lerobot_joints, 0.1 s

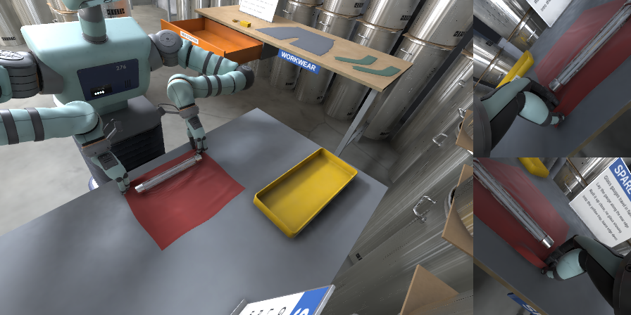R joints 106 71 -91 140 -158 92 -106, 470 -144 13, 0 1 -100, 100 1 0, 3, tips 13 30 105, 17 46 106, 4 47 105. L joints 80 56 -59 137 88 -124 133, 468 110 13, 0 0 -100, -100 0 0, 15, tips 13 -23 105, 18 -51 106, 4 -50 105. Torso joints 110. Base. Camera 928 -228 550, -45 55 -70, 69 72 12
{"right_j1.pos": 106.4, "right_j2.pos": 71.1, "right_j3.pos": -90.9, "right_j4.pos": 140.2, "right_j5.pos": -158.3, "right_j6.pos": 91.9, "right_j7.pos": -105.8, "right_grip.pos": 4, "right_thumb_x.pos": 12.8, "right_thumb_y.pos": 30.2, "right_thumb_z.pos": 104.5, "right_index_x.pos": 17.4, "right_index_y.pos": 45.6, "right_index_z.pos": 105.8, "right_middle_x.pos": 3.5, "right_middle_y.pos": 46.7, "right_middle_z.pos": 105.2, "left_j1.pos": 79.8, "left_j2.pos": 56.4, "left_j3.pos": -58.7, "left_j4.pos": 137.4, "left_j5.pos": 88.0, "left_j6.pos": -124.0, "left_j7.pos": 133.3, "left_grip.pos": 18, "left_thumb_x.pos": 12.5, "left_thumb_y.pos": -23.2, "left_thumb_z.pos": 105.1, "left_index_x.pos": 17.7, "left_index_y.pos": -50.8, "left_index_z.pos": 105.5, "left_middle_x.pos": 3.6, "left_middle_y.pos": -49.7, "left_middle_z.pos": 104.9, "t1.pos": 109.9, "forward.pos": 0.0, "left.pos": 0.0, "turn_left.pos": 0.0}

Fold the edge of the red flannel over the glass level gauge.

{"right_j1.pos": 106.2, "right_j2.pos": 71.0, "right_j3.pos": -91.1, "right_j4.pos": 140.1, "right_j5.pos": -158.2, "right_j6.pos": 91.8, "right_j7.pos": -105.8, "right_grip.pos": 1, "right_thumb_x.pos": 12.7, "right_thumb_y.pos": 35.2, "right_thumb_z.pos": 104.5, "right_index_x.pos": 17.4, "right_index_y.pos": 39.6, "right_index_z.pos": 104.8, "right_middle_x.pos": 3.5, "right_middle_y.pos": 41.7, "right_middle_z.pos": 105.2, "left_j1.pos": 79.5, "left_j2.pos": 56.3, "left_j3.pos": -58.8, "left_j4.pos": 137.2, "left_j5.pos": 87.4, "left_j6.pos": -123.9, "left_j7.pos": 133.0, "left_grip.pos": 4, "left_thumb_x.pos": 12.5, "left_thumb_y.pos": -30.2, "left_thumb_z.pos": 104.1, "left_index_x.pos": 17.7, "left_index_y.pos": -44.8, "left_index_z.pos": 105.5, "left_middle_x.pos": 3.6, "left_middle_y.pos": -45.7, "left_middle_z.pos": 104.9, "t1.pos": 109.4, "forward.pos": 0.0, "left.pos": -0.1, "turn_left.pos": 0.0}
